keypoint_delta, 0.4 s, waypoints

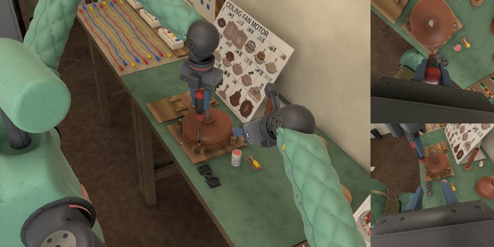R 152 718 825, -34 64 69, 90 0 44, 46. L 40 752 976, 0 100 2, 84 1 -54, 29. Camera 963, 0 65 76, 100 1 0

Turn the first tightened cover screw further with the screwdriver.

R500500500 L499503501462500503542501491
